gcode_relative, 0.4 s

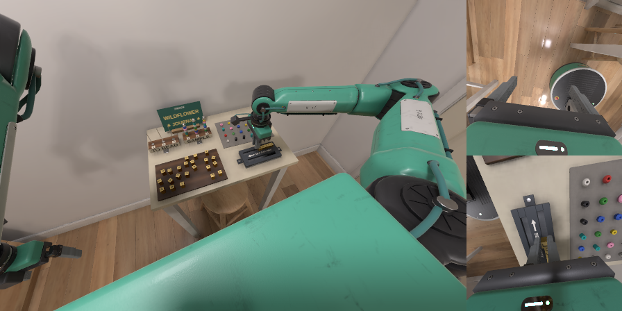R 473 -297 63, 0 -1 -100, 100 -8 0, 13. L 344 420 33, 0 0 -100, 0 -100 0, 110. Base. Head -24 53. Camera 122 -32 559, 54 -25 -80, -41 -91 0

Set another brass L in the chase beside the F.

T1 G91 G1 X0.9 Y-0.8 Z-20.2 A0.0 B0.0 C0.0 S0.0
